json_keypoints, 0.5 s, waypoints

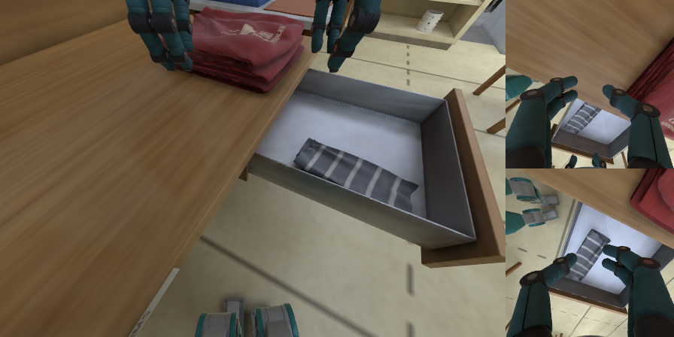R 440 -104 934, 0 1 -100, 100 0 0, 37, tips 0 -27 145, 12 27 146, -12 26 146. L 445 99 930, -1 0 -100, 100 -2 -1, 36, tips 0 28 145, 12 -26 146, -12 -26 146. Base. Head 0 56. Camera 179 1 1032, 56 0 -83, 0 -100 0
{"right": {"points": [440.1, -104.8, 1053.5, 411.4, -104.1, 933.6, 468.0, -103.9, 933.4], "thumb": [0.0, -27.4, 145.2], "index": [11.5, 26.6, 146.1], "middle": [-11.5, 25.9, 146.3]}, "left": {"points": [446.0, 99.8, 1050.4, 473.4, 98.8, 930.2, 417.2, 99.7, 930.6], "thumb": [0.0, 27.7, 145.1], "index": [11.5, -25.7, 146.3], "middle": [-11.5, -25.6, 146.2]}, "base": [0.0, 0.0, 0.000], "head": [0.000, 0.979]}

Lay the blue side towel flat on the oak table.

{"right": {"points": [440.1, -105.8, 1053.2, 412.1, -105.0, 933.3, 467.6, -104.8, 933.1], "thumb": [0.0, -28.0, 145.3], "index": [11.5, 26.5, 146.1], "middle": [-11.5, 26.5, 146.4]}, "left": {"points": [446.1, 98.1, 1050.2, 473.3, 98.0, 930.0, 417.4, 98.6, 930.4], "thumb": [0.0, 28.0, 145.2], "index": [11.5, -26.4, 146.5], "middle": [-11.5, -25.6, 147.2]}, "base": [-53.8, 42.9, 0.310], "head": [0.000, 0.976]}
